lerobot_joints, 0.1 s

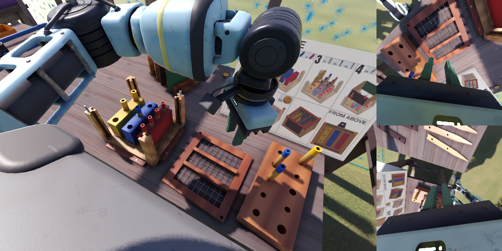R joints 158 65 -106 106 -68 105 101, 440 -365 302, 0 0 -100, -86 -51 0, 14. L joints 123 22 -85 108 96 -96 38, 435 50 172, 0 2 -100, 75 67 1, 29. Torso joints 389. Base. Head 29 52. Camera 187 36 486, 55 30 -78, 48 -88 0
{"right_j1.pos": 158.1, "right_j2.pos": 64.6, "right_j3.pos": -106.4, "right_j4.pos": 105.9, "right_j5.pos": -68.2, "right_j6.pos": 104.6, "right_j7.pos": 101.2, "right_grip.pos": 13, "left_j1.pos": 123.1, "left_j2.pos": 22.2, "left_j3.pos": -85.1, "left_j4.pos": 108.0, "left_j5.pos": 96.4, "left_j6.pos": -95.9, "left_j7.pos": 37.9, "left_grip.pos": 26, "t1.pos": 389.5, "forward.pos": 0.0, "left.pos": 0.0, "turn_left.pos": 0.0, "pan.pos": 28.7, "tilt.pos": 51.5}

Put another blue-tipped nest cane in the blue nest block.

{"right_j1.pos": 158.3, "right_j2.pos": 64.6, "right_j3.pos": -106.4, "right_j4.pos": 105.8, "right_j5.pos": -68.1, "right_j6.pos": 104.8, "right_j7.pos": 101.2, "right_grip.pos": 13, "left_j1.pos": 123.0, "left_j2.pos": 13.4, "left_j3.pos": -85.1, "left_j4.pos": 101.4, "left_j5.pos": 95.4, "left_j6.pos": -95.6, "left_j7.pos": 32.0, "left_grip.pos": 26, "t1.pos": 388.4, "forward.pos": 0.1, "left.pos": 0.0, "turn_left.pos": 0.0, "pan.pos": 28.6, "tilt.pos": 51.5}
